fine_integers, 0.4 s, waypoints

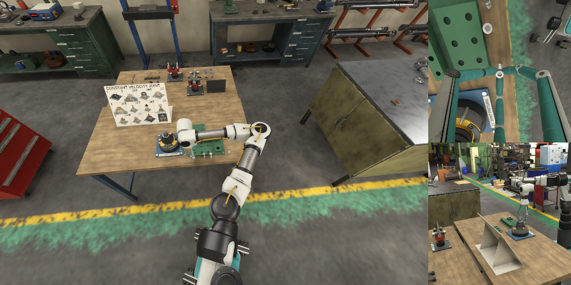R 316 -541 59, 0 0 -100, 32 95 0, 10, tips 0 -11 198, 10 6 198, -10 6 198. Base. Head -76 56. Camera 47 -80 986, 14 -54 -83, -97 -24 0
31645,-54125,5918,-5108,-30971,-56,1019,0,-1127,19767,968,626,19804,-1009,591,19781,0,0,0,-13253,9767

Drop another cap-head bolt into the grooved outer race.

32250,-54655,8173,-4300,-31118,58,844,0,552,19128,-1182,-650,18808,1176,-658,18808,3,12,-1,-13248,9768
